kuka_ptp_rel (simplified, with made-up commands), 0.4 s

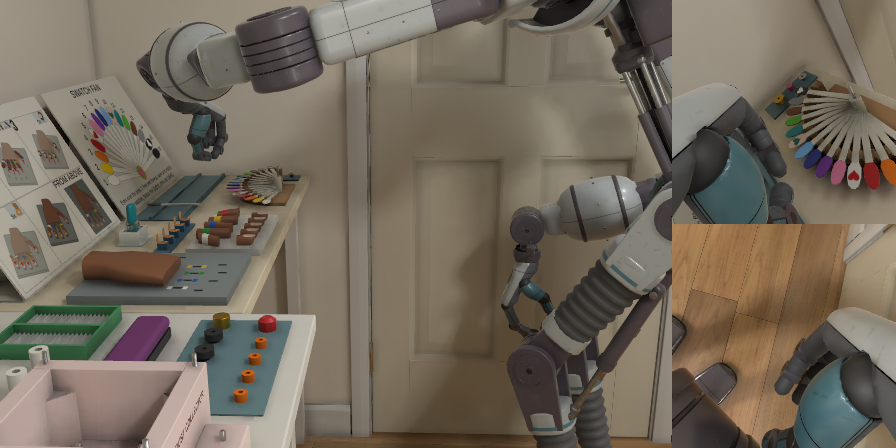R joints -9 13 -16 109 3 -75 8, 166 -155 446, -62 -13 -77, 75 17 -63, 37, tips 21 29 153, 30 87 155, 6 87 154. L joints 90 53 -71 78 110 -62 -64, 789 303 879, 4 -4 -100, -23 97 -5, 0, tips 24 -44 134, 27 -73 136, 9 -54 92. Torso joints 462. Base. Camera -383 1488 1204, 55 -79 -28, -82 -57 -2

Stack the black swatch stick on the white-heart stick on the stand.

R: PTP_REL {A1 0.01, A2 -0.01, A3 -0.01, A4 -0.05, A5 0.00, A6 0.00, A7 0.00}
R: GRIP(36.9)
L: PTP_REL {A1 0.06, A2 2.76, A3 -1.55, A4 -0.77, A5 -3.23, A6 6.89, A7 11.88}
